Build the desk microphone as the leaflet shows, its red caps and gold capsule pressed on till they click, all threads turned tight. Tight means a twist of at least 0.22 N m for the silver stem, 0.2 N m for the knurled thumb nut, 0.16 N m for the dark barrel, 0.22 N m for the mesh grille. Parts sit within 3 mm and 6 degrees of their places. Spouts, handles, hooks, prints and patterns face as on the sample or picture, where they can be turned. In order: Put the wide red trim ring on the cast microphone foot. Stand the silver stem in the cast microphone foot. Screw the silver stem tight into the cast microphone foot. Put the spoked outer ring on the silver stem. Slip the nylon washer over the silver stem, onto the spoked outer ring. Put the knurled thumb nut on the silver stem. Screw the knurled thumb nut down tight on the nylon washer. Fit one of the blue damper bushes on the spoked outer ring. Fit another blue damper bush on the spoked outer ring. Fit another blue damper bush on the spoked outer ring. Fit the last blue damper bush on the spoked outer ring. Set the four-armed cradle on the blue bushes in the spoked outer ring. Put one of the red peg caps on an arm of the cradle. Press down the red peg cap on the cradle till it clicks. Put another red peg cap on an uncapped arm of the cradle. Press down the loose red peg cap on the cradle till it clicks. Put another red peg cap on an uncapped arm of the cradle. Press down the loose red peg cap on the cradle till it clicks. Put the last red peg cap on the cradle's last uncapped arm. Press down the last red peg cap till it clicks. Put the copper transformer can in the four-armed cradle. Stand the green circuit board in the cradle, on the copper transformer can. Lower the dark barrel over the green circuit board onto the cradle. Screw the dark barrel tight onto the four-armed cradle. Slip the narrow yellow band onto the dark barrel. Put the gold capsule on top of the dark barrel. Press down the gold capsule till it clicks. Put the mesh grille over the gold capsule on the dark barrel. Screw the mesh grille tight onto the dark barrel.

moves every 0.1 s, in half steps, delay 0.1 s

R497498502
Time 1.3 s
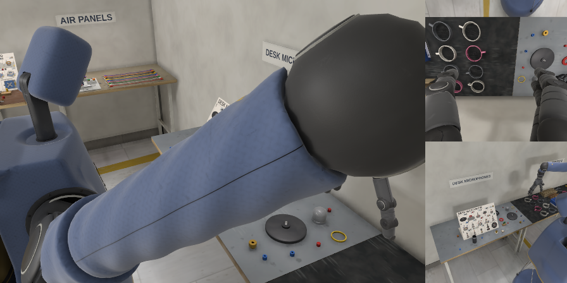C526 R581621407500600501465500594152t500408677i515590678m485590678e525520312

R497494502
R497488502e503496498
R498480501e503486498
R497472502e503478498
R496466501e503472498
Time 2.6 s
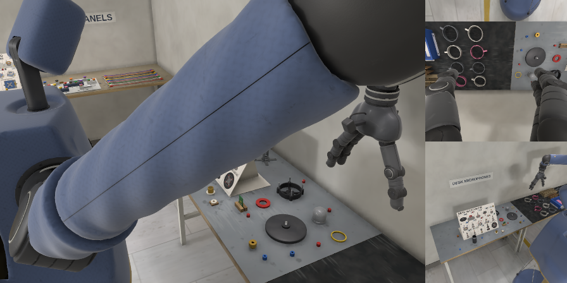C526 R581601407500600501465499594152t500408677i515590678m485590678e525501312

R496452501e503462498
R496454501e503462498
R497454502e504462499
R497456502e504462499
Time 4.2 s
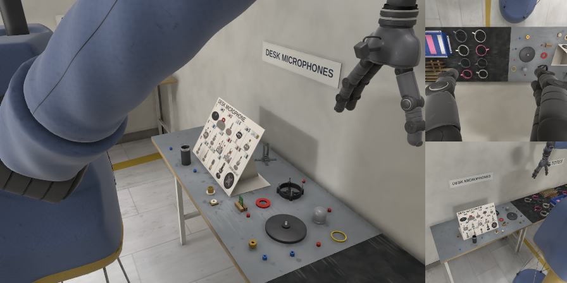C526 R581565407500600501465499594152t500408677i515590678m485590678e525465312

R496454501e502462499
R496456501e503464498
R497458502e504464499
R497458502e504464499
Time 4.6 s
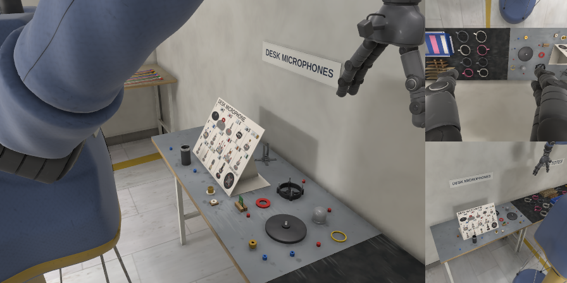C526 R581557407500600501465500594152t500408677i515590678m485590678e525456312

R497456502e504464499
R497454502e503462498
R497456502e503462498
R496462501e506464498
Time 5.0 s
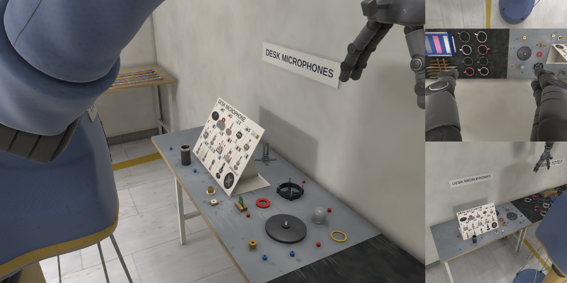C526 R581547407500600501465499594152t500408677i515590678m485590678e525447312

R496470501e508470497
R497478502e506480498
R497488502
hold
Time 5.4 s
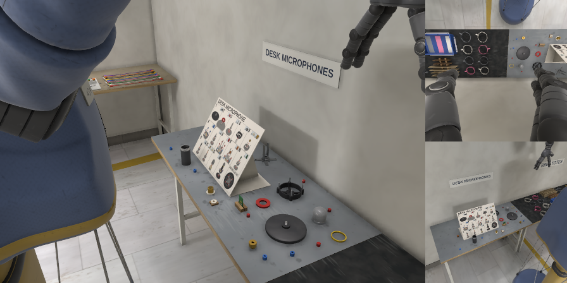C526 R581541407500600501465500594152t500408677i515590678m485590678e526440312

R496494501
hold
hold
hold
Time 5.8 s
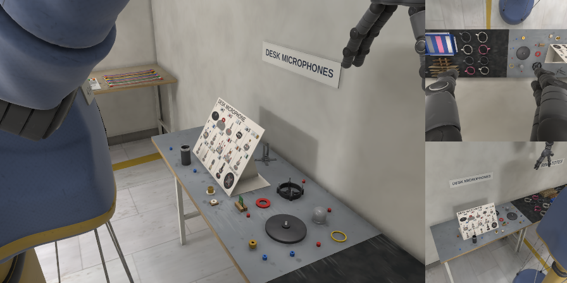C526 R581541407500600501465499594152t500408677i515590678m485590678e525440312

B500502501
B500509504
B500520508
B500531512
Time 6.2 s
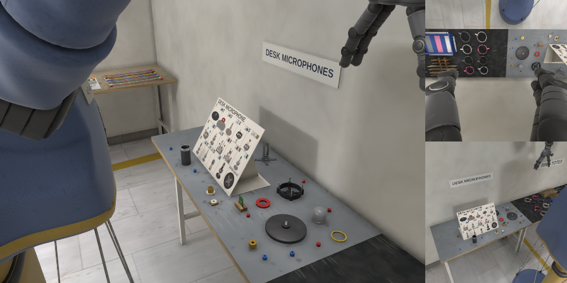C526 R580541410500600501464499593152t500408677i515590678m485590678e525440314

B500541516
B499550520
B499558523
B499564525
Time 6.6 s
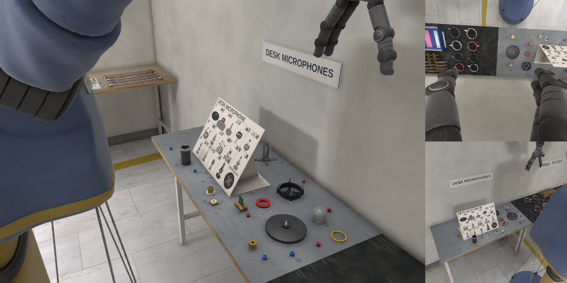C526 R573541438500600501459500591152t500408677i515590678m485590678e524440336

B499568527
B498569528
B498569528
B499567527
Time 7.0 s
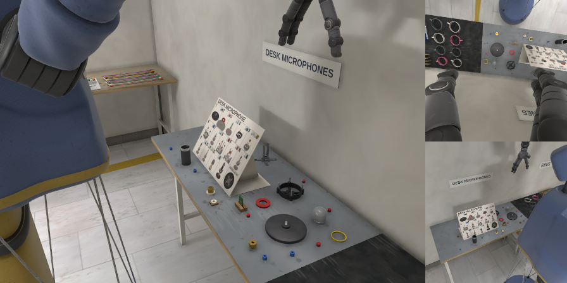C526 R559541477500600501452500588152t500408677i515590678m485590678e518440371

B499563525
B499557522
B499549520
B500540516
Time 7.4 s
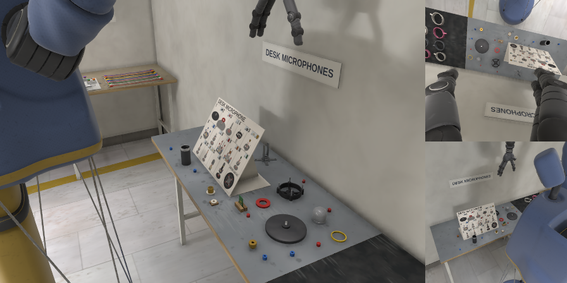C526 R544541512500600500446500584152t500408677i515590678m485590678e510440404

B500529512
B500519507
hold
hold
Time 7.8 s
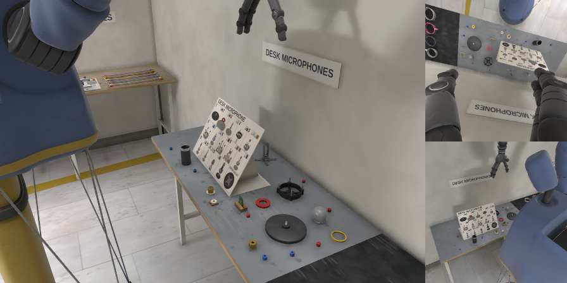C526 R537541527500600500444500583152t500408677i515590678m485590678e506440420

hold
hold
hold
hold
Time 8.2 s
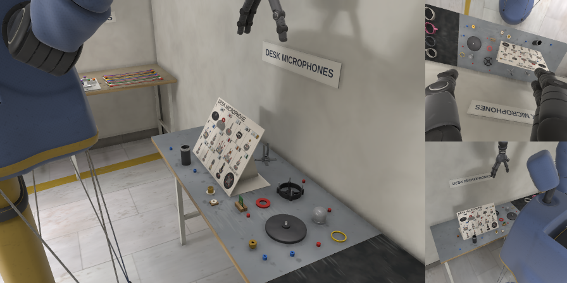C526 R538541526500600501444499583152t500408677i515590678m485590678e506440421

hold
hold
hold
E497501
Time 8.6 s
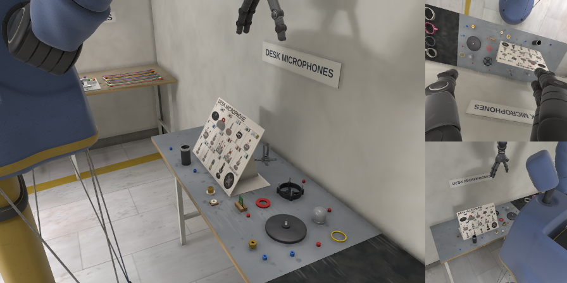C526 R537541527500600501444500583152t500408677i515590678m485590678e506440421

E480508
E450520
E414533
E385545
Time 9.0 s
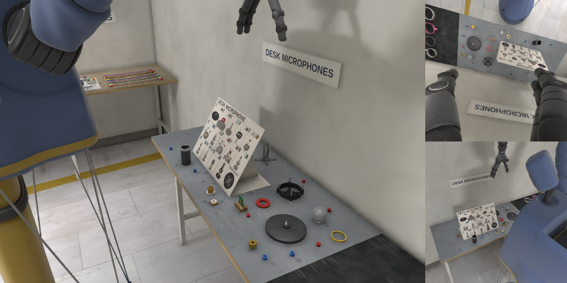C526 R537541527500600501444499583152t500408677i515590678m485590678e506440421

E370551
E371550
E389543
E421531
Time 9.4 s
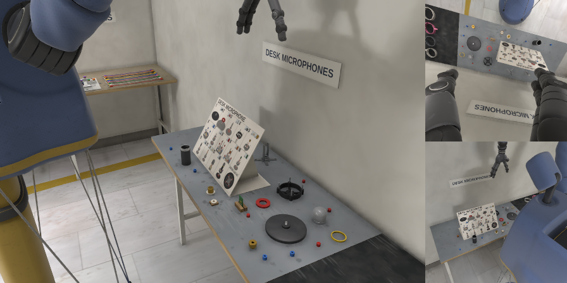C526 R537541527500600501444500583152t500408677i515590678m485590678e506440421

hold
hold
hold
hold
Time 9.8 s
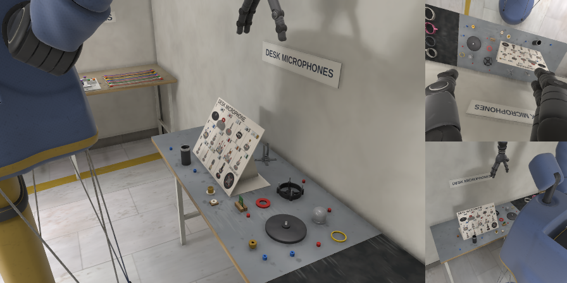C526 R537541527500600501444500583152t500408677i515590678m485590678e506440421

hold
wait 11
R499488502500502500500t500508500i500492500m500492500
R507486503t500512500i500488500m500488500
R521508501500504500500t500511500i500489500m500489500
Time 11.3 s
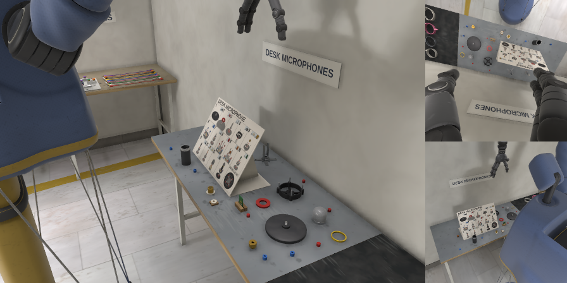C526 R538539527500600501445499583150t500413677i515585679m485585679e505440421

R532542501500508500500t500509499i500490499m500490499
R545570500500510500500t500507500i500489500m500489500e534540511
R554586499500512500500t500506500i500489500m500489500e540546513
R556592499501512498500t500506500i500488500m500488500e542552513
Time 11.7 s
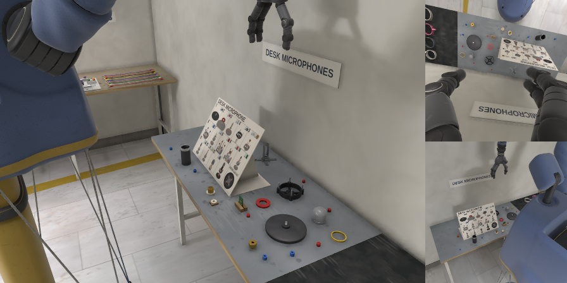C526 R546550527499600500449499586123t500425677i515571678m485571678e509444423

R555590501501512498500t500507500i500489500m500489500e542554513
R554590499501512498500t500507500i500489500m500489500e541556515
R554590499501512498500t500508500i500488500m500488500e539556517
R556590499501512498500t500509500i500488500m500488500e538558518
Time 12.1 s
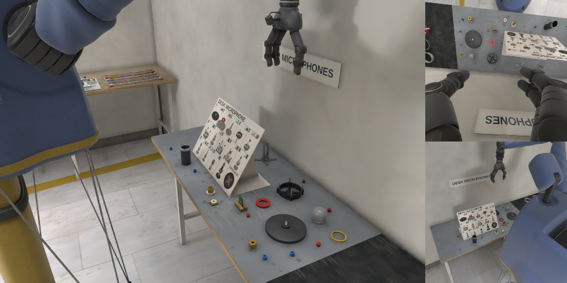C526 R559570527499600500457499590101t500433677i515557678m485557678e518454427

R556590499501512498500t500509499i500488495m500488495e537558520
R556592499501512498500t500509500i500488489m500488489e537560520
R554592499501512498500t500509500i500494493m500494493
R544594497501512498500t500510499i500496492m500496492e541586505
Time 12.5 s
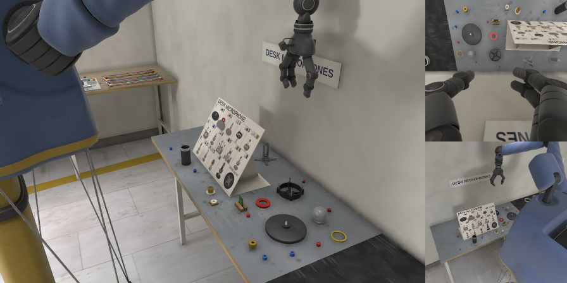C526 R570587527499600500464499593077t500443677i515542673m485542673e525465432

R532596495501512496500t500511492i500497494m500497494e541594498
R514602490503512497500t500512487e540604485
R498602489503512499500t500509495i500497498m500497498e533598485
R478604485501512498500t500511501i500491497m500491497e529606473
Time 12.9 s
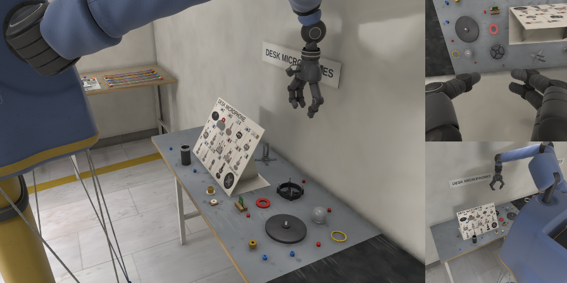C526 R578611525499600501474499597055t500459667i515537664m485537664e533483432

R463600484501512498500t500499501i500501500m500501500
R450596479501512498500t500500494i500502500m500502500
R444590479503512499500t500505495i500497499m500497499
R441590480503512499500t500497498i500502500m500502500
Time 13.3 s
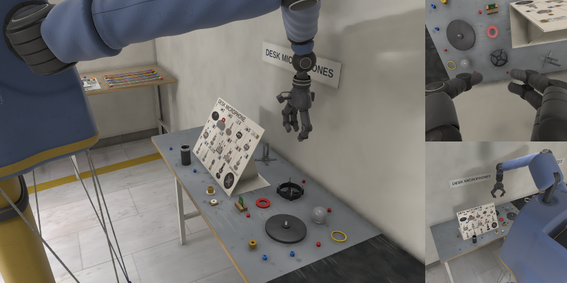C526 R570632521500600501483499598050t500463665i515535663m485535663e537500427

R444592479500514500500t500498498e507554486
R443592481500512500500t500496498i500504501m500504501e507550494
R443592481500512500500e506554489
R441590480502512501500e505558487
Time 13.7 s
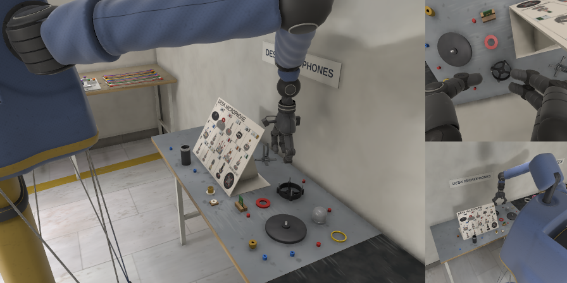C526 R559652517500600501492499600052t500462662i515536663m485536663e539511424

R441588480502512501500e504556489
R446584480500512500500e504552495
R451578482500510500500
R460568487502508501500e499568485
